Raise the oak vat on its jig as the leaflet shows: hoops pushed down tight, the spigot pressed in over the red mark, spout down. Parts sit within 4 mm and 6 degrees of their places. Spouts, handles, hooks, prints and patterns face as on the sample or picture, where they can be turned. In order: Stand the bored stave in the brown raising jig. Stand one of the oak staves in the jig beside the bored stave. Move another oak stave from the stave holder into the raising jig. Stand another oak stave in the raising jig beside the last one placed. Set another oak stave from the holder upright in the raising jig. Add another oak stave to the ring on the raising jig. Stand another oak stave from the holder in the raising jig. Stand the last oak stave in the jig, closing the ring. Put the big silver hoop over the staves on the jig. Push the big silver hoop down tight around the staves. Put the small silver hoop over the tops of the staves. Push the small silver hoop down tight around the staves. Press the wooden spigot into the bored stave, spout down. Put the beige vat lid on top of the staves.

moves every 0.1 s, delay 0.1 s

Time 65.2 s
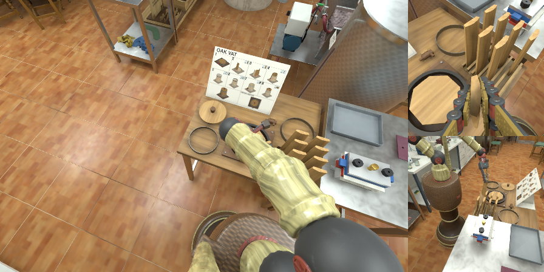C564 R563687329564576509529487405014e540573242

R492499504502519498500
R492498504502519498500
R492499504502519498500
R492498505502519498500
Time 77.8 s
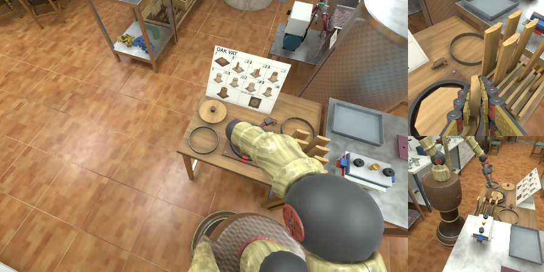C564 R572697340565572525544491411014e541571252

R500502499
hold
Re496491517
Re496491516
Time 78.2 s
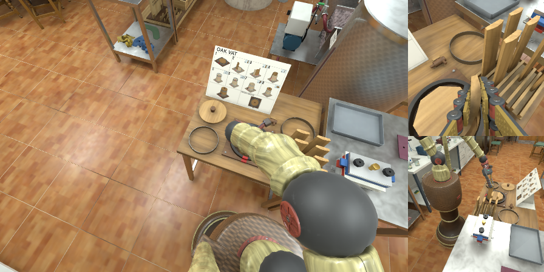C564 R572698341565572525544491411014e540571254

Re497494513
hold
hold
R501500498501500500513
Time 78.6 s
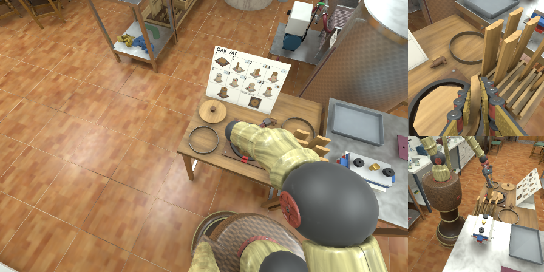C564 R572698341565572524544491411014e540569255

hold
hold
hold
hold
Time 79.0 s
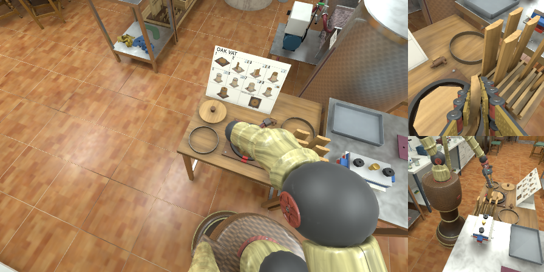C564 R572698341565572525544491411018e540569256

R500498498
hold
hold
hold
